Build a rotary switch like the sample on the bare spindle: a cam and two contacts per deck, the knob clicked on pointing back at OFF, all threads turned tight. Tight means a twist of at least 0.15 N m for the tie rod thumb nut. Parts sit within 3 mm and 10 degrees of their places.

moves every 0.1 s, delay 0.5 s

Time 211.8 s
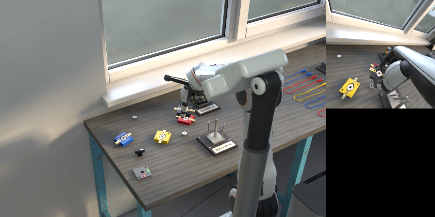C535 R520747598482598505518498598033t522529676i521603678m509564589r486560579l469559572e558643472

R522494490499485500500
R523497489499484500500
R524498488500483500500
R525499488500483500500
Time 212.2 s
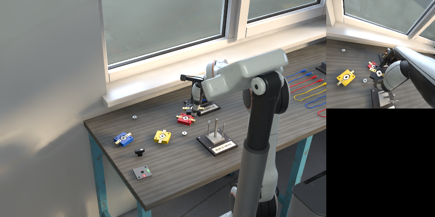C535 R529742594482598502499498600033t522529676i521603678m509564589r486560579l469559572e561642466

R528502487499481500500
R525505488499483500500
R517507491498489500500
R507506495498495500500
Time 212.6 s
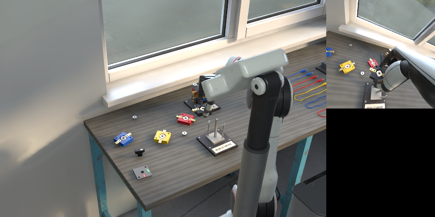C535 R538740589482598497477498597033t522529676i521603678m509564589r486560579l469559572e562642464

R502505498
R501502499499499500500
R500500499
hold
